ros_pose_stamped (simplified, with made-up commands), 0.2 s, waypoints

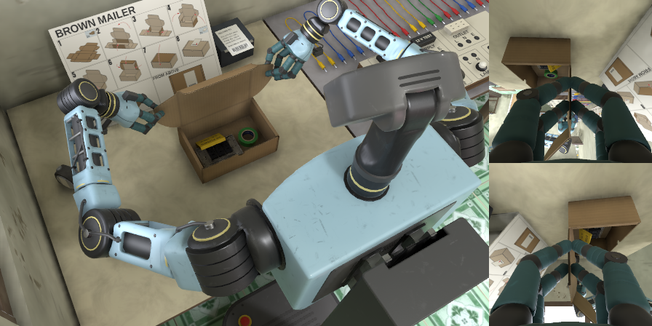R 555 -165 161, 5 68 -73, -99 10 2, 0, tips 18 -5 131, 19 8 130, -19 6 131, -19 -9 131. L 563 178 164, 2 -68 -73, 100 2 1, 0, tips 19 5 130, 19 -6 130, -19 -7 131, -19 6 131. Base. Camera -136 338 1098, 43 -27 -86, -48 -88 3
right_pose: {position: {x: 0.5545, y: -0.1649, z: 0.1613}, orientation: {x: -0.622, y: 0.692, z: 0.254, w: 0.266}}
right_gripper: {position: 0.0000}
right_thumb: {thumb_x: 0.0183, thumb_y: -0.0047, thumb_z: 0.1308}
right_index: {index_x: 0.0186, index_y: 0.0084, index_z: 0.1303}
right_middle: {middle_x: -0.0186, middle_y: 0.0064, middle_z: 0.1313}
right_ring: {ring_x: -0.0186, ring_y: -0.0089, ring_z: 0.1307}
left_pose: {position: {x: 0.5626, y: 0.1779, z: 0.1641}, orientation: {x: 0.653, y: 0.663, z: -0.254, w: 0.264}}
left_gripper: {position: 0.0000}
left_thumb: {thumb_x: 0.0189, thumb_y: 0.0048, thumb_z: 0.1300}
left_index: {index_x: 0.0186, index_y: -0.0055, index_z: 0.1302}
left_middle: {middle_x: -0.0186, middle_y: -0.0069, middle_z: 0.1307}
left_ring: {ring_x: -0.0186, ring_y: 0.0064, ring_z: 0.1308}
base: {forward: 0.0000, left: 0.0000, turn_left: 0.000}

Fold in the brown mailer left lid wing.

right_pose: {position: {x: 0.5194, y: -0.1499, z: 0.1593}, orientation: {x: -0.430, y: 0.821, z: 0.213, w: 0.309}}
right_thumb: {thumb_x: 0.0182, thumb_y: -0.0017, thumb_z: 0.1297}
right_index: {index_x: 0.0186, index_y: 0.0019, index_z: 0.1278}
right_middle: {middle_x: -0.0186, middle_y: -0.0013, middle_z: 0.1277}
right_ring: {ring_x: -0.0186, ring_y: -0.0015, ring_z: 0.1278}
left_pose: {position: {x: 0.5229, y: 0.1666, z: 0.1607}, orientation: {x: 0.454, y: 0.807, z: -0.217, w: 0.309}}
left_thumb: {thumb_x: 0.0189, thumb_y: 0.0062, thumb_z: 0.1297}
left_index: {index_x: 0.0186, index_y: -0.0052, index_z: 0.1289}
left_middle: {middle_x: -0.0186, middle_y: -0.0028, middle_z: 0.1287}
left_ring: {ring_x: -0.0186, ring_y: 0.0022, ring_z: 0.1288}
base: {forward: 0.0005, left: 0.0003, turn_left: 0.000}
